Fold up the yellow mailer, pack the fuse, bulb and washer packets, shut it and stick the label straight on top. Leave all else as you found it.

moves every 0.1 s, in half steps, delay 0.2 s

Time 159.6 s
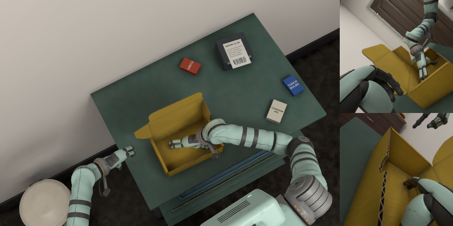C569 R497924377498600500400498505081t512468588i518610590m503612590e592883362 L445892361537587533434550443069t513517601i518430608m504439602e415856264

Rt505504504
Rm500490505 Lt500497501i500503500m500503500
L500500500499500498500t500492501i500509500m500511500
Rm500490506 L495500504502500496500t500489501i500510500m500512500e508516503
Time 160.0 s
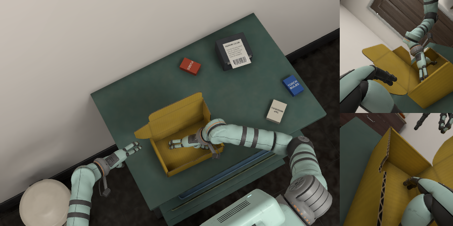C569 R497924377498600500400498505081t513468588i518610590m503612590e592883362 L445892361537587533434550443080t513510603i518414605m504411605e415856264

L488502516509494489500t500487501m500511500e521538506
L480504528515490484500t500489500i500508499m500512500e532552512
Rm500489506 L475504541515490484500t500489500i500504500m500505500e542550533
Rt504505505 L478504554511492488500t500497500i500504500m500505500e544538554
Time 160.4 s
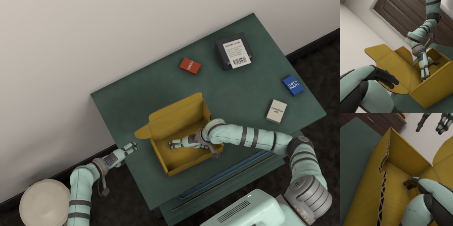C569 R497924377498600500400498505081t513468588i518610590m503612590e592882362 L443893364541583538439556444060t513498605i518425606m504425605e419863266

L501502562506496495500t500496500i500504500e547522566
L529502557i500502500
Rm501488506 L547500517t501486498i500509499m500505499
L554498474t500498500i500501500m500501500
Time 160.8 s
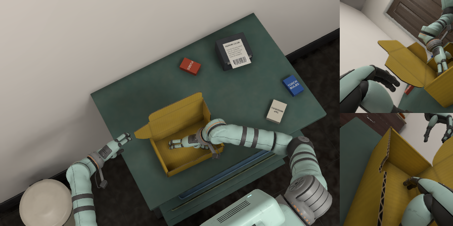C569 R497924377498600500400497505081t513468588i518610590m504612590e592882362 L443894377546577545446564446046t513491605i518431605m504431606e428869278

Rm500488506 L551496458t500492499i500506499m500503499
L545498461502500499500t499505500i500497500m500498500
Rm500488506 L547500469i500497500
Rm499488506 L551498479i501494500
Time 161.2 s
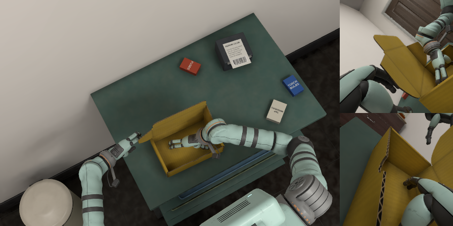C569 R497924377498600500400498505081t513468588i518610590m504611590e592882362 L452894371545577546446564445036t513484604i517436605m504434605e427873268

L552498492i502493500
L546498505i502493501
Rm499487506 L541498517
L536498527
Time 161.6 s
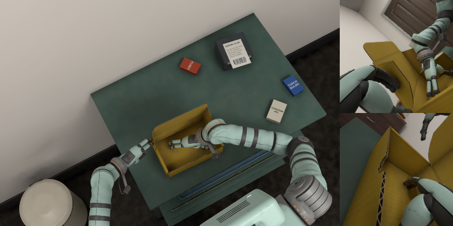C569 R497924377498600500400497504081t513468588i518610590m504611590e592882362 L463894368545576546447565446043t512488604i518432605m503433605e428876265

L532500536i500501500
Rt504506504 L523500541i500503500m500498501
L511498540
Rm499487507 L505498536m500498501
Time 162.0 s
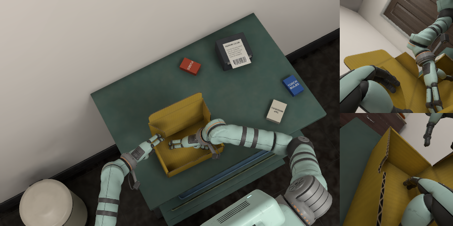C569 R497924377497600500400497504081t513468588i518610590m504611590e592882362 L469894374546576546447565446044t512489604i518430606m504434605e431876272

L501498531
Rt504506505m498487507 L497498524m500497500
Rm498486507 L495498518
L495498512
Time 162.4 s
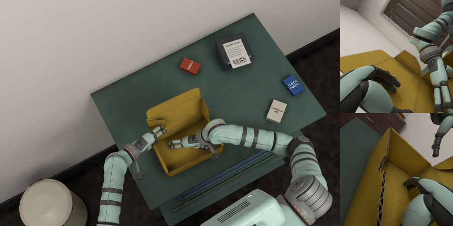C569 R497924377497600500400497504081t513468588i518610590m504611591e592883362 L470894381546576546446565446043t512489604i518432606m504433605e434875279

Rt504506505
L500498494i499501500m499497501
L507498465e480502465
L507500438
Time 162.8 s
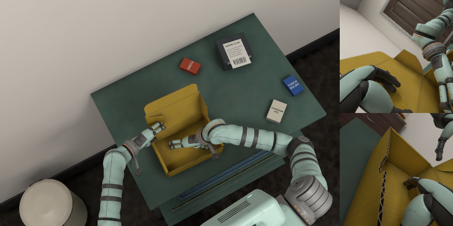C569 R497924377497600500400497504081t513468588i518610590m504611591e592883362 L470893383546576546446565446044t512489604i518432606m504433605e434875279

L496500435m499499500
Rt503506506m498485507 L483500444
L469500455m499500499
L471498461497500503500m500501499
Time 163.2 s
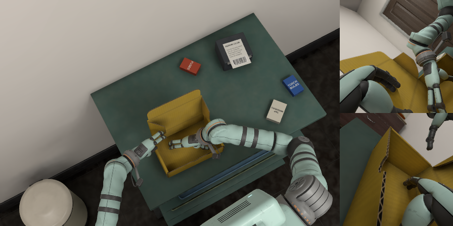C569 R497924377497600500400497504081t513468588i518610590m503611591e592882362 L469893371545576546446565446044t512489604i517433606m503430606e429876267

L504488459489492509500m501502500
L538476459482482513500
L544458478484474503500
L538444501489470494500
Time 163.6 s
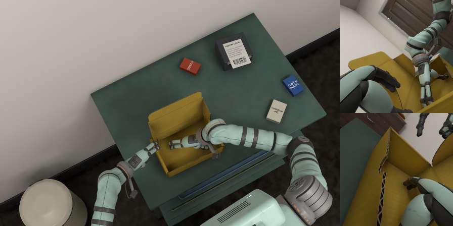C569 R497924377497600500400497504081t513468588i518610590m503611591e592882362 L469891360537582543447557437044t512489604i517433606m503432605e421869258

L537436512492470491500
L537432518494468490500
L533432522494464490500
L527434525494464490500
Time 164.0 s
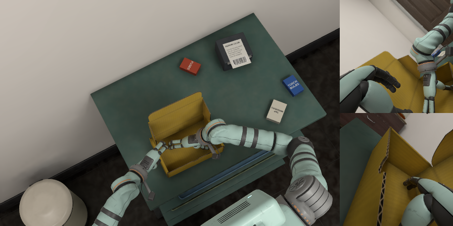C569 R497924377497600500400497504081t513468588i518610590m503611591e592882362 L476880361532583545463555425043t512489604i517433606m504432606e420867261

Rm499485507 L522440528495464491500
L520446533496466490500
Rt504507505 L517448535499466490500
L514452538499466490500
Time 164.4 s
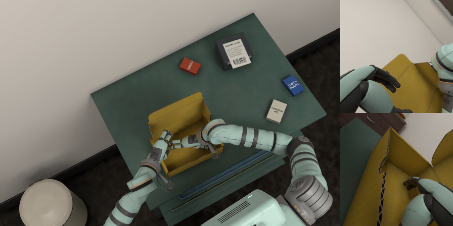C569 R497924377497600500400497504081t513468588i518610590m503611591e592882362 L481866367525583549489553416043t512489604i517433606m504432606e429873273

Rm499484507 L513454542499466490500
L513456542499466490500
L511456540499466490500
Rt503507506 L510460545499468490500e544478563
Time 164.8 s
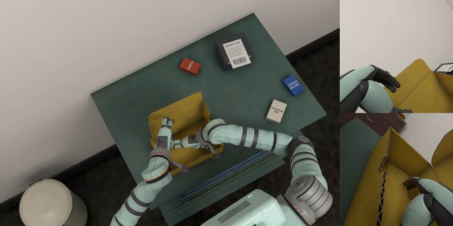C569 R497924377497600500400497504081t513468588i518610590m504611591e592882362 L484856375519582554515552416043t512489604i517433606m504432606e441874287

L500470555499476493500e510452555
L490480559500484497500e497450540
L489488536
hold
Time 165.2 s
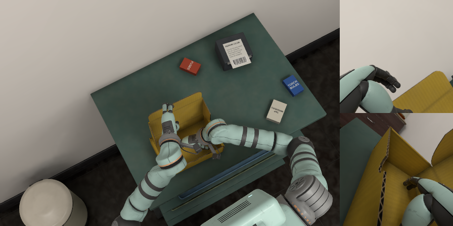C569 R497924377497600500400497504081t513468588i518610590m504610591e592883362 L485848387512581557535550421043t512489604i517433606m504432606e446866299

Rm498486506 L499500498500500500500
L499500498
Rm499487506 L497504503498498501500t500497501i500504500m500504500
Rt503507506 L485524507495494510500t500495501i500505500m500506500
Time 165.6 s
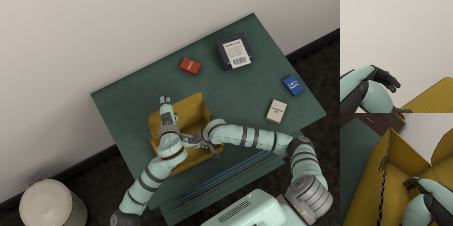C569 R497924377497600500400497504081t513468588i518610590m503609591e592883362 L484847389511581557537550422043t512489604i517433606m504432606e446865300

Rm499488506 L476542513493490517500t500495500i500505499
Rt502507506m499489506 L479548513495492512500t500495500i500506500m500506500
L491546508t500495500i500506500m500506500
Rm499490506 L497526503t500495500m500506500
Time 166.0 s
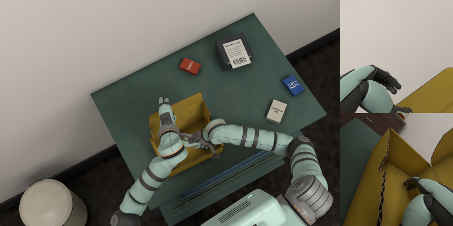C569 R497924377497600500400497505081t513468588i518610590m503608591e592883362 L480854391502584555537550422034t512484605i517438605m504438606e447867299

Rm500490506 L497506500t500495500i500506500m500506500
Lt500495500i500506500m500506500
Rm500491506 Lt500495500i500506500m500506500
Lt500495500i500506500m500506500
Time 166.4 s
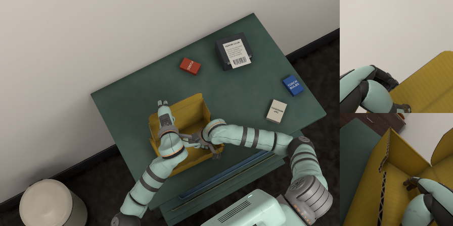C569 R497924377497600500400497505081t513469589i518610590m503609591e592883362 L480859392501584554537550422021t513479605i517444606m504445606e446868297

Lt500494500i500506500m500506500
Rm500492506 Lt500494500i500506500m500506500
Lt500494500i500507500m500506500
Rm500492505 Lt500494499m500505499
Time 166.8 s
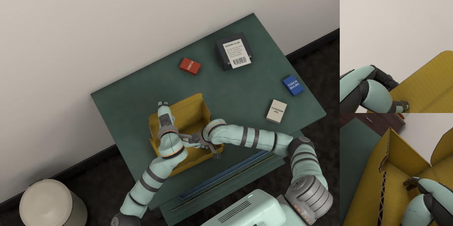C569 R497924377497600501400496505081t513469589i518610590m503609592e592883361 L480859392501584554537550422007t513472605i517452606m504453606e446868297

Rt502507506m500493505 Lt501490497i500507497m500503498
Lt502477490i499516492m500505496
Rm500493504 Lt504467482i498522487m500508494
Rt503507506 L505500488510500505500t504467481m500509494e492508488
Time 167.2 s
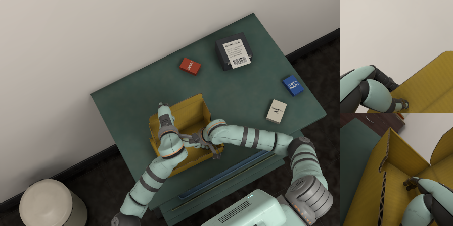C569 R497924377496600501400496505081t513469589i518610590m503609592e592883361 L480859392501584554537550422002t513471605i518455606m504458605e446868297

Rm499494503 L515502468523498512500t504468482i498519490m501510495e488524471
L519506457532498515500
L518510460534500515500
Rm499495504 L515514468534500515500i498520489m500511494
